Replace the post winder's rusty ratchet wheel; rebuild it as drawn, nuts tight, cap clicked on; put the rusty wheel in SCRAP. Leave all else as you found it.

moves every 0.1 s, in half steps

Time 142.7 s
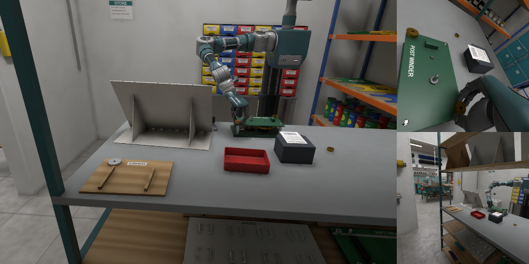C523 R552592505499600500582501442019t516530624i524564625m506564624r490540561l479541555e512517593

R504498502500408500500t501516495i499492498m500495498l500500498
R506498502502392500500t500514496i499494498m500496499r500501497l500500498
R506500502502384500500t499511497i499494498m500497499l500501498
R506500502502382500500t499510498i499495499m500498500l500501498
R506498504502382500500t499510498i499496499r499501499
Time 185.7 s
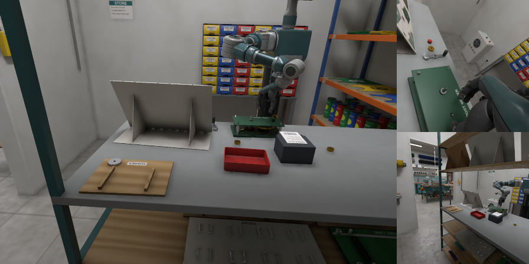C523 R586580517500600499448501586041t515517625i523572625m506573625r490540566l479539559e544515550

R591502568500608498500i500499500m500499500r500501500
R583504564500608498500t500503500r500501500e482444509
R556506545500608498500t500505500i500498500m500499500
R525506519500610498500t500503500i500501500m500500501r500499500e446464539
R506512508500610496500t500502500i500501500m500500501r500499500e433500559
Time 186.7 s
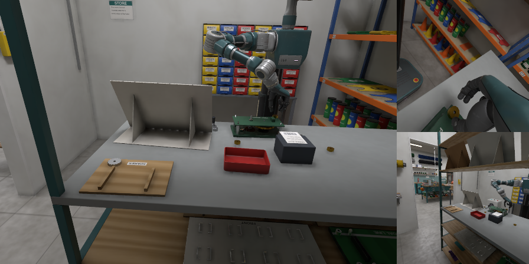C523 R602585530499600500598501522035t516522625i523572625m506572625r490540566l479539560e522509572

R504506500498560498500
R504502502498536498500
R502500502498518498500
hold
R502500502500500500500
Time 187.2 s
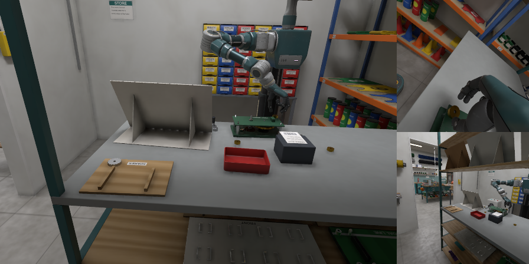C523 R602586529500600500600500490035t516522625i523572625m506572625r490540566l479539560e518509577

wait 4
R502500504
hold
hold
R502500502
hold
hold
R502506502
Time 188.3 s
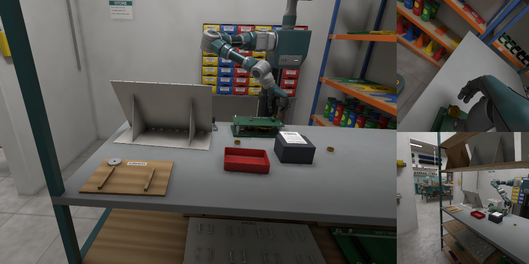C523 R602586529500600500600500491035t516522625i523572625m506572625r490540566l479539560e519509577

R500512500
R500522498
R502528498t499503500i500497500m500497500
R502526500t499506500i500495500m500495500
R502518502i500495500m500495500
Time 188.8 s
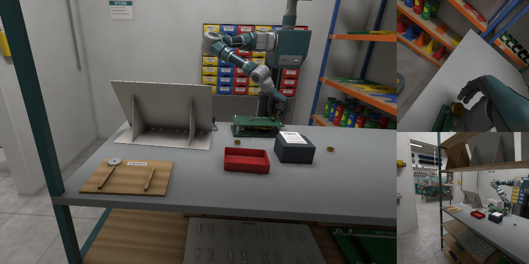C523 R602592529500600500600500491030t515524625i523569625m506570625r490540566l479539560e520511575

Rt500505500i500495500m500495500
Rt501506498i500498499m500498499
Rt502520494i499492498m500492497r500501498l500500498
Rt503529489i498488496m499489495r500500497
Rt504534486i498485495m499486494r500500497l501500497
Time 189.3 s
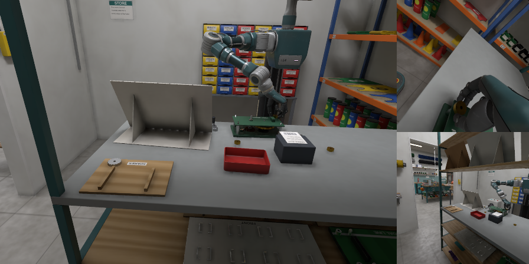C523 R601593529500600500600500491020t515529624i523564625m506564624r490540565l479540558e520511575

Rt504534485i498485494r500500497
Ri498483494m500486494r500500497l501500498
Rt503531487i498485495m500487495r500500497l500500498
R506498502500494500500t502527490i498488496m500489496r500500497l500500498
R504500502500456502500t502524492i499490497m500491497r500500497l500500498
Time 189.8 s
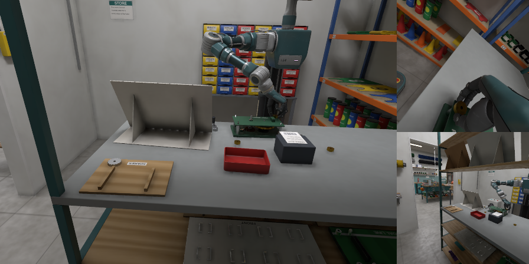C523 R601593529500600500600500495019t515530624i523564625m506564624r491540560l479540554e520512575

R504500502500416502500t501520493i499492497m500493497l500501498
R504500502500394500500t501516495i499493498m500494498r500501498l500501498
R506500502502390500500t500514496i499495499m500495498l500501498
R506500502502390500500i499494499r499501498
R506500504502390502500t501519494i499492498m500494498r499501499l500501499
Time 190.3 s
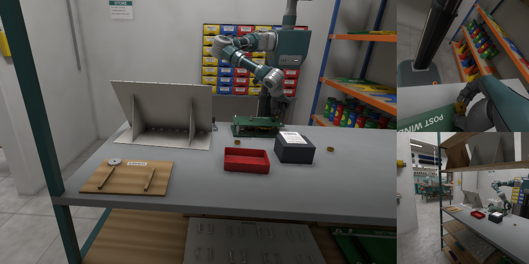C523 R602593529500600500563500578020t515529624i523564625m506564624r490541557l479541552e532515560

R504500504500388502500t500518495
R504500504500388502500r500502499
R504500504500390502500e573486447
R504500504502390502500
R504500504502388502500t500517495i499493498m500495498
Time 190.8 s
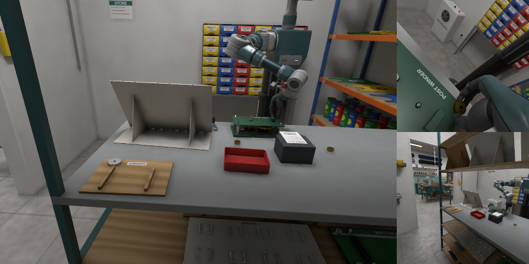C523 R602593529500600500470500595020t515529624i524564625m506564624r490543556l478542551e549513546

R502500502500388502500t500516495
R502500502500390502500m500496498
R502500502500390502500t499515496e529478485
R502500502500390502500t500516495m499494498
R504498502498388502500t500518494i499491497m499493497
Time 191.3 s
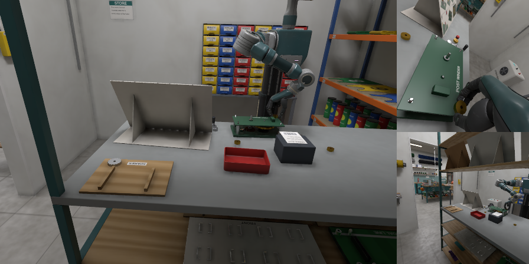C523 R602593529500600500404500527020t515530624i524565625m506565624r490543556l478542551e558509542

R504500502498390502500i499490497m500492497e502470500
R502500502500390500500t501518494e484476509
R502498500500390500500t501520493i498489497m500491497
R502498500500390500500m499490497
R504500500500390500500e432496539
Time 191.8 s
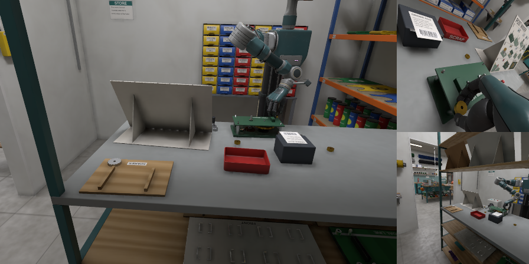C523 R602593529500600501425500434019t513530624i524564625m506565625r490543556l478542551e553502544

R504500502500392500500t503520493e405524559
R502500502498392500500t503516495i499492498m500492497e388542583
R502500502498390500500t503517495e381544604
R504500500498388500500i499491497e392534613
R508502498500388500500t499515496i499491497m502499499
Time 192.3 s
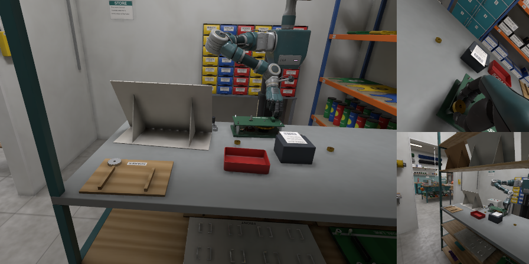C523 R601593529499600500513500401018t515531624i524566625m505563624r490543556l478542551e526509566

R508502500502392500500t498511496i499491497m501499499
R508500502502400498500t501509497i499493498m501498499
R506498502t502504499i500498500m500498500
R506498502500500496500t503501500i500502501m499500500e487516517
R504498502500554498500t503501500i500503500m499501500
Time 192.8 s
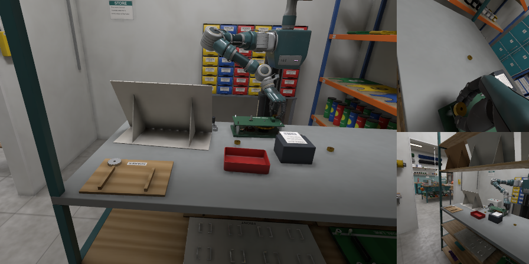C523 R602593529499600500556500417022t511527624i524565625m505564625r490543556l478542551e519505576

R502500502500588498500t503501500i500504500m500502500
R504500500500608498500t502500500i500504500m500502500e534558452
R504500500500614500500t502497500i500505501m500504500
R502500502500616500500t502495500i500503500m500505500r500498503l500498504e574538416
R500500502498616500500i500502500m501505500r500498506l500499503
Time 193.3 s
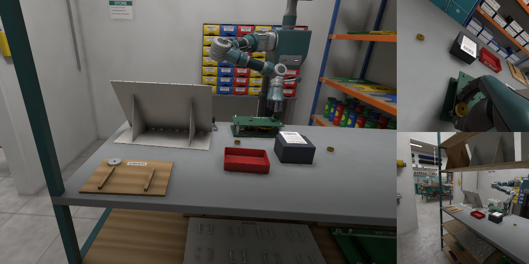C523 R603592529501600500466500406031t515524624i524570625m506569625r490541558l478540553e530518562

R498500502500618502500r500499504l501498506e584534428
R494506506502618502500m499504501r500500502e586510432
R496508506502618500500r500500502l501499504e583476436
R500500502502616502500m500500501l500500502e579450444
R502498502502616502500m500499500r500500502l500500502e570436455
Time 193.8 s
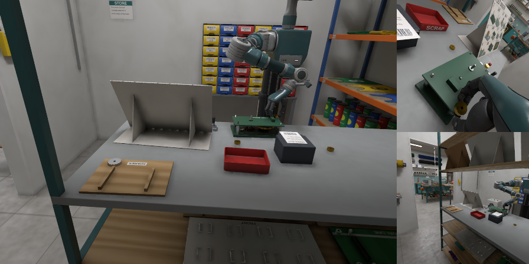C523 R602593529500600500402500480034t515522624i524571625m506572625r490541563l479539559e550517546

R502498502502616500500r500500502e556446469
R502498502500616500500r500500502e527472485
R500498504500616500500r500500502
R502498504500614500500
R500498502502614500500r500499501e471520515
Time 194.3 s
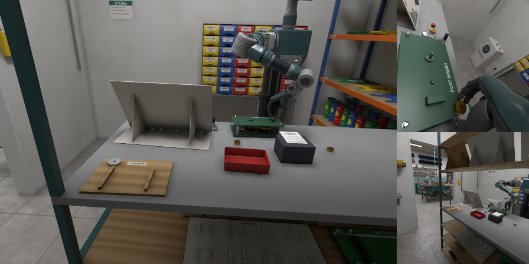C523 R602593529500600499433500574034t515522624i524571625m506572625r490541565l479539560e556512543

R502498502502614498500
R502498502500612498500
R500500504500612500500
R500500502500612500500
R502500502498612498500
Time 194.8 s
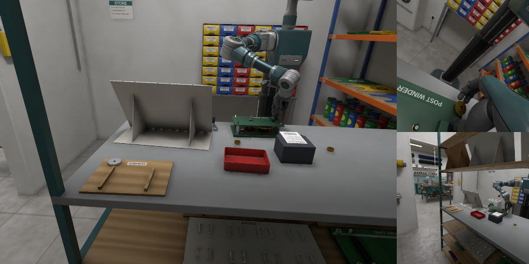C523 R602593529499600500528500596034t515522624i524571625m506572625r490540566l479539560e543516550

R502500502498612498500
R500498502498612498500
R500498504498612498500
R500498504498612498500
R502500504498612498500i500499500
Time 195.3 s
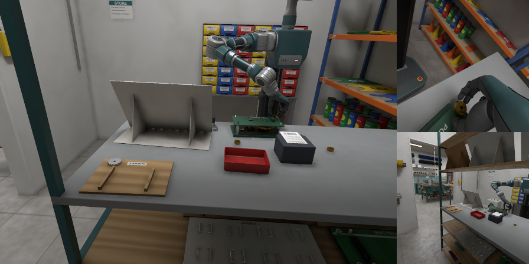C523 R602593529499600500596501527034t515522624i524571625m506572625r490540566l479539560e525516568

R504498502498598498500t500504500i500495500m500496500e457478560
R504498502498580500500
R504498502498568500500t500504500i500495500m500495500
R504498504498556498500t500503500i500497500m500495500
R504498504498532498500t500503500
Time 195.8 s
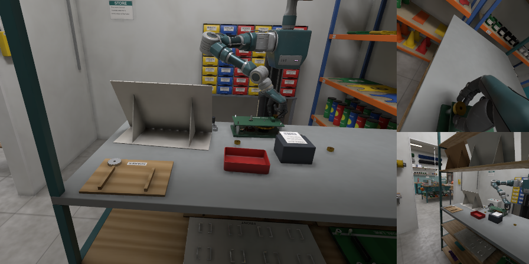C523 R602593529500600500593500463024t515526624i524565625m506565625r490540566l479539560e518512579

R504498504t501512497i499494498m500495498l500500499
Rt503528490i498487495m500489495r500500497l500500497
Rt505536484i498483493m499486492l501500497
R504498502500492500500r500500497e502492494
R504498502500470500500t506534486i497483494m499486494r500500497l501501497e507498488
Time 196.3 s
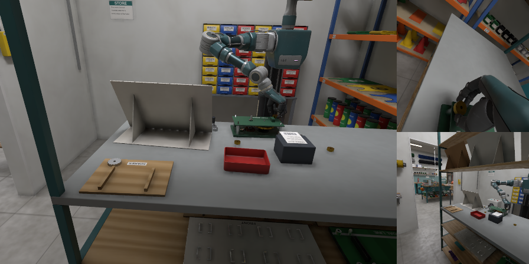C523 R601593529500600500594500466018t514530623i524563624m505562623r490540563l479539557e518511579

R504498502500446502500t506531487m500487495
R504498502500434502500t504527490i498485496m501490497r500500497
R504498504502420500500t502523492i499487496m501492497r500500497l500500498
R504500504502400500500t501518494i499490497m500495498l500500498
R504500504502388500500t500513497i499492498m500497499r500501497l500500498
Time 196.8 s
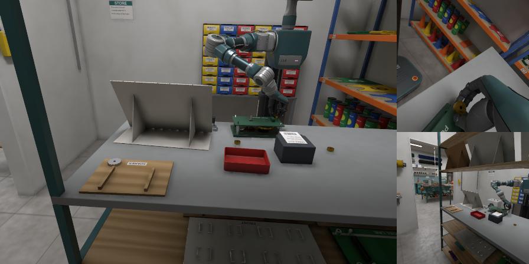C523 R602593529500600500593500537019t515529624i523564625m506562624r491540558l479540553e524514569

R504500504500384502500t500507499i499495499m500499500l500501498
R504500504500384502500t500506499i500496499m501500500
R502500504500384502500t500506498i500497499m500501500r499502499
R502500502500384502500t500505498i500498499m500502500r499502500l500501500
R502500502500384502500m500501500r499501501l500500501e573492445
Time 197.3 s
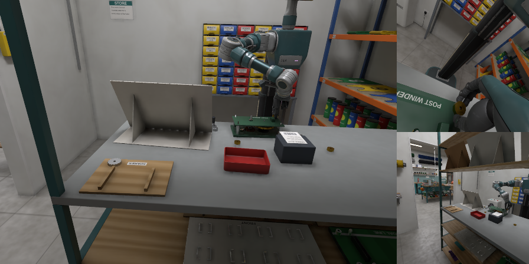C523 R602592529501600500515500599021t515527624i524564625m506564625r490542557l478541551e541516552

R502500502500384504500t500509498i499495499m500498499l500500502
R500500502498384504500t501517496i499491498m500494498r500500501
R500500502498384502500t502526491i498486495m499489495
R500500500498384502500t502527490i498484495r500501499l500500499e541482478
R502500500498382502500t502524491m500491496
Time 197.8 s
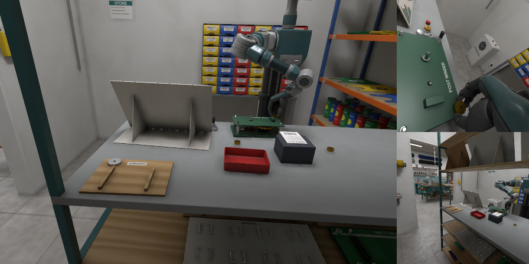C523 R602593529501600500422500563017t514530624i525564625m506561624r490542557l478541552e555513543

R502498498498382502500t502520494i498487497m500493498r500501498
R502498498498384502500t502516495i497489497m500494498l500501499e512468495
R502500498498384502500t502512497i498491497m500496499
R504500498498384500500t502508498i498493498m500497499
R504500498498384500500t501505499i499494498m500499500e465476518
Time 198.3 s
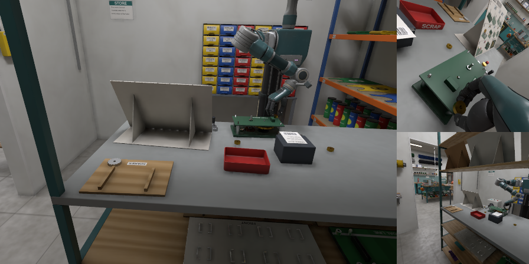C523 R601592529499600501406500465019t514530624i524565626m506563624r490543556l478542551e556505543

R506500498498384500500t501503500i499495499m500499500
R506500498500384498500r500499501l501499501e428490545
R508500500500384498500t502504499r500499502l501499502e395518569
R506500502500382498500t503504499m500499499e373542598
R506500502498382498500t503503500i500496499r500499502l501499502e374542616
